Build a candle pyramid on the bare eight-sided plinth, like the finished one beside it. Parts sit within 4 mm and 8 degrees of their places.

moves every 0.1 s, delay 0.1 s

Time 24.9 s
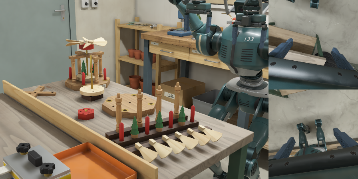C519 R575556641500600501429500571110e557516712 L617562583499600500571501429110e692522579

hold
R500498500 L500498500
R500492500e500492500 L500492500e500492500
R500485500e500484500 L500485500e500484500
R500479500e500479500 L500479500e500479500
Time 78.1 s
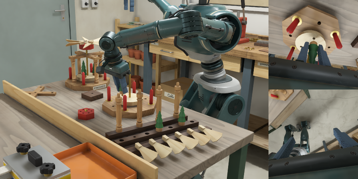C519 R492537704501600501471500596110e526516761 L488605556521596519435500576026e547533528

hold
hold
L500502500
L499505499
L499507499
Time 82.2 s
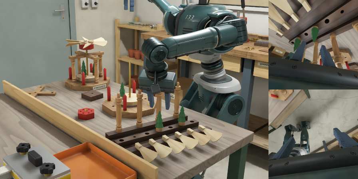C519 R492537704501600501471500596110e526516761 L522597496512593534406500533042e581537513

hold
L499509500
L499518500
L500526500
L500529500
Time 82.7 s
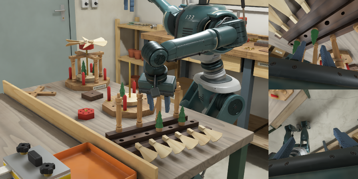C519 R492537704501600501471500596110e526516761 L522601496513593534406501533042e580538513

L500527500
L500524500
L500519500
L500514500
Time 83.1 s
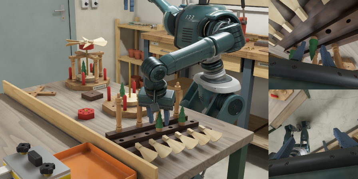C519 R492537704501600501471500596110e526516761 L522613496513593534406501533042e578542513

L500507500
L500502500500500500460
L500500500500500500460
L500500500500500500460
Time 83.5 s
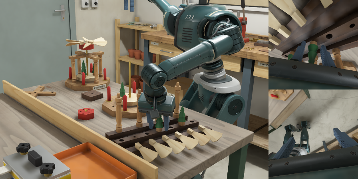C519 R492537704501600501471500596110e526516761 L522616496513593534406501533040e578543513

hold
hold
hold
L501498500
L501488500
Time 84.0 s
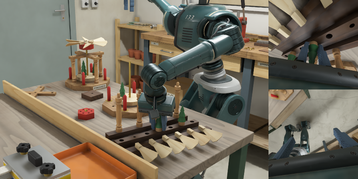C519 R492537704501600501471500596110e526516761 L522616496513593534406501533026e578543513

L500476500
L499461500
L500450501
L499441502500499500500
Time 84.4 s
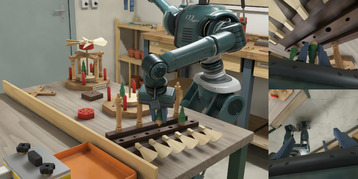C519 R492537704501600501471500596110e526516761 L522607496512593534406500533026e580541513

L498439507500497500500
L494446522500492499500
L489459539500487499500
L485482552501482499500
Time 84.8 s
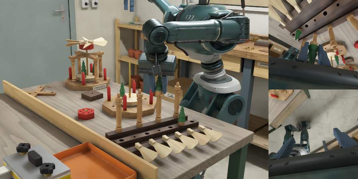C519 R492537704501600501471500596110e526516761 L520582500510593534404500527026e583534513

L482503559501479499500
L481516562501479500500
L482520563501479500500e504503499
L482521562501478500500e498500500
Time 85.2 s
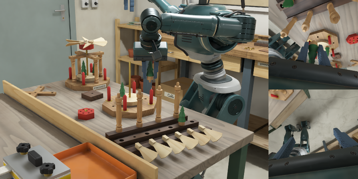C519 R492537704501600501471500596110e526516761 L513580524500593536400501499026e587535513

L482523560501478500500e492498501
L483531554501481500500e486498502
L486537545501484500500
L492538528501490500500
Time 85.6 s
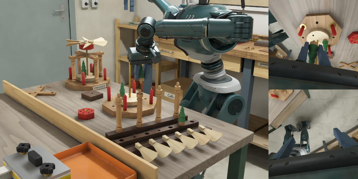C519 R492537704501600501471500596110e526516761 L504592551489593534406501467026e582534513

L496535513501495500500
L499525504
L500514501
L500505500
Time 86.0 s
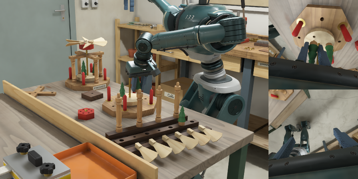C519 R492537704501600501471500596110e526516761 L503604557486593535408501460026e579536513

hold
hold
hold
L501503500500499501500
L501506501501498502500
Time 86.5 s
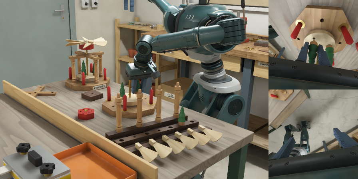C519 R492537704501600501471500596110e526516761 L502605557486593534408501460026e579537513

L501508501501498502500
L501508500
L500509500
L500509500
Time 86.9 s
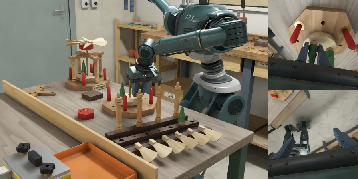C519 R492537704501600501471500596110e526516761 L503608557483592535409499458026e581538513

L500506500
hold
hold
L500500500500500500512
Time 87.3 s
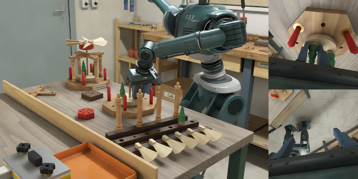C519 R492537704501600501471500596110e526516761 L503610557483592535409499458026e580539513

hold
hold
hold
L500498500
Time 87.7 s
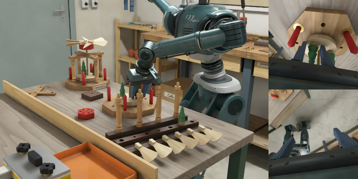C519 R492537704501600501471500596110e526516761 L503610557483592535409499458038e580539513

L500488500
L500475500
L500464500e505489501
L502459497500501500500e508487501
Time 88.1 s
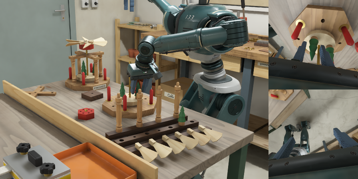C519 R492537704501600501471500596110e526516761 L503603557483592535409499458038e581538513

L512461485499508500500
L524468470498516499500
L533476458497521499500
L538483452497524499504
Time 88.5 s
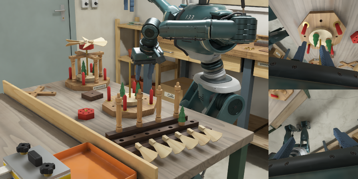C519 R492537704501600501471500596110e526516761 L510587548489593535404499473038e588535513

L540486450497526499500
L540486449497527500500
L540488448497527500500
L540494449497526500500
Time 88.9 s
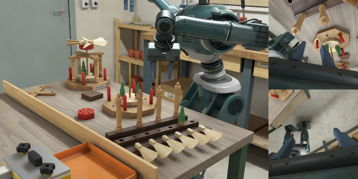C519 R492537704501600501471500596110e526516761 L527581527502594533401499510042e599540512

L535513455497523500500
L528531463497519500500
L517538477498512499500
L508535489498505499500
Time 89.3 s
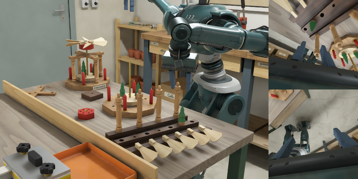C519 R492537704501600501471500596110e526516761 L542590509512596527409500541042e607547513

L502525497499502500500
L500513499
hold
L500501500
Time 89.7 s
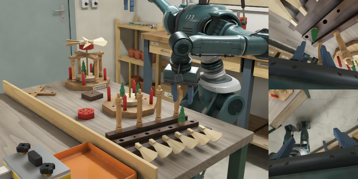C519 R492537704501600501471500596110e526516761 L542597508513596526410500543042e608547513

hold
hold
L500509500
L500519500
L500526500
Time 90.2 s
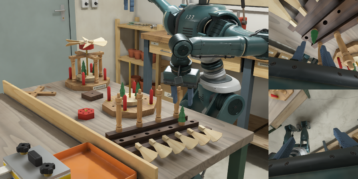C519 R492537704501600501471500596110e526516761 L542600508513596526410500543042e608548513

L500529500
L500528500
L500524500
L500519500
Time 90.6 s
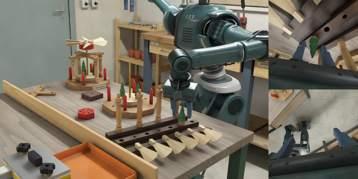C519 R492537704501600501471500596110e526516761 L542613508513596526410500543042e607548513

L500514500
L500507500
L500502500500500500460
L500500500500500500460
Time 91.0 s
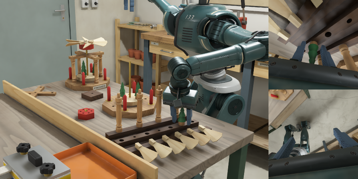C519 R492537704501600501471500596110e526516761 L543616508513596526410500543040e607549513

L500500500500500500460
hold
hold
hold
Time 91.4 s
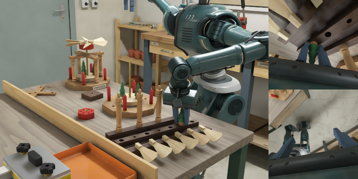C519 R492537704501600501471500596110e526516761 L543616508513596526410501543026e607549513

L500498500
L500489500
L500478500
L500466500
L499456501
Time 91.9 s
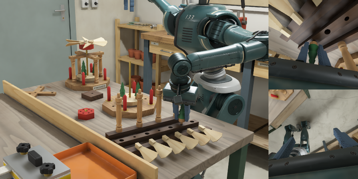C519 R492537704501600501471500596110e526516761 L542612508512596526410500543026e608548513

L497447504500502500500
L494443508500505500500
L488446517500512499500
L481452526500518499500e472478498
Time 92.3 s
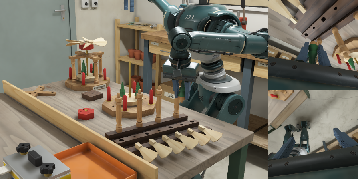C519 R492537704501600501471500596110e526516761 L541590510512596525411500546026e607547513

L474464535500525499500e465474499
L470473542500529500500e460472502
L468481545501531500500
L466482545501532500500
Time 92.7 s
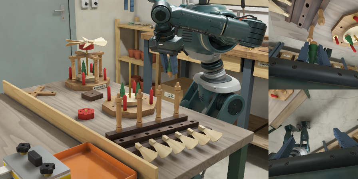C519 R492537704501600501471499596110e526516761 L530574524521596519432501573026e592536512

L465483545501532500500e451473514
L465484546501532500500e453464522
L466483545501531500500e456462528
L466483545500531501500e457465533
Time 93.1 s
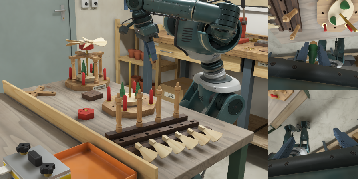C519 R492537704501600501471499596110e526516761 L515566543528596508474500596026e571523519

L465489545500532501500e456474536
L466499543500531500500e457487534
L473521534501524500500e465502524
L481543524501517500500
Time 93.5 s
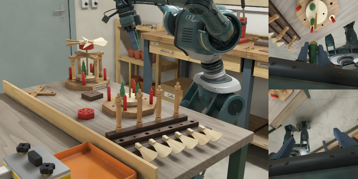C519 R492537704501600501471500596110e526516761 L500562563529596494520500598026e552512533

L490557512500509501500
L496560504500503501500
L499558500
L500554499
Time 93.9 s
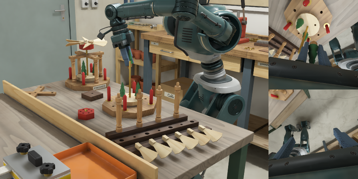C519 R492537704501600501471500596110e526516761 L495583569527596489536500593026e543520536

L500543500
L501532500
L500519500
L500511500
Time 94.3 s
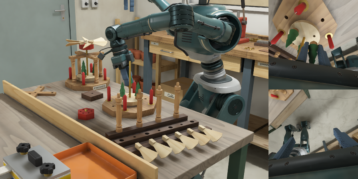C519 R492537704501600501471500596110e526516761 L495603569527596490536500593026e540530535

hold
hold
hold
L500502500
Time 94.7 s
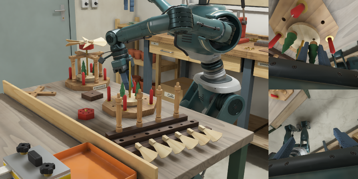C519 R492537704501600501471500596110e526516761 L495605569527596490536500593026e540530535

L499505499
L499508499
L500508500
L500509500
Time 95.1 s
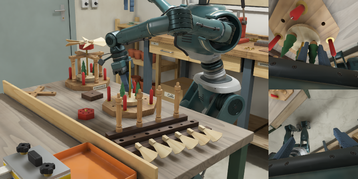C519 R492537704501600501471500596110e526516761 L495608569527596490536500593026e539531535

L500509500
L500506500
hold
hold
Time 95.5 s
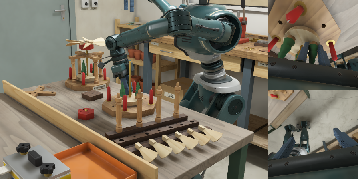C519 R492537704501600501471500596110e526516761 L495610569527596490536500593026e539533535

L500500500500500500512
hold
hold
hold
L500493500
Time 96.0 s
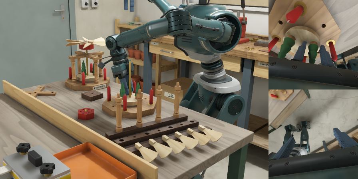C519 R492537704501600501471500596110e526516761 L495610569527596490536500593038e539533535

L500480500
L500467501
L500459500
L500451500
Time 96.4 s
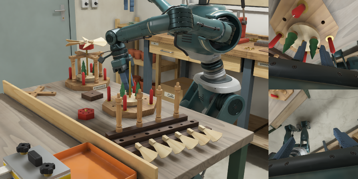C519 R492537704501600501471500596110e526516761 L495603569527596490536500593038e540529535

L500443500
L500437500e508472506
L500435500e508470509
L499437495e511467511
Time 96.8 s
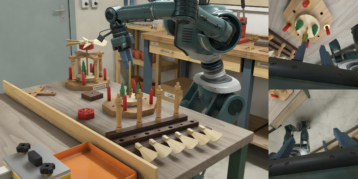C519 R492537704501600501471500596110e526516761 L494579569527596490536500593038e544520536

L498440485501500501500e515467511
L497455469501500503500e519476502
L495481451502500505500e520495488
L494505439502500506500e519510478
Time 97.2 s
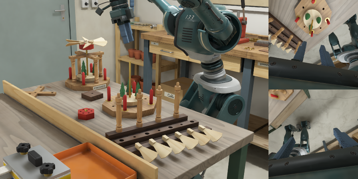C519 R492537704501600501471500596110e526516761 L494554563524597491536500593038e550507539

L493521437502500506500e517518475
L493527439502500506497e515520477
L494527441502500507500e514520480
L494527441502500507500e510520484
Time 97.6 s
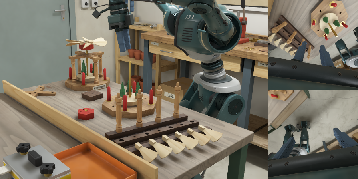C519 R492537704501600501471500596110e526516761 L491560536516599494536500593035e557513529

L493528440502500506500e506519488
L493527442502500506500
L493526444502500506500
L495522450501500506500
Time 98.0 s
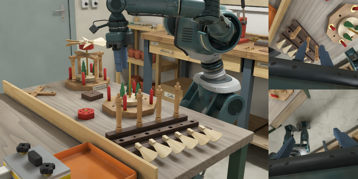C519 R492537704501600501471500596110e526516761 L489573508506600498536500593035e559524523

L495517462501500505500
L496512477
L498509491
L499506498
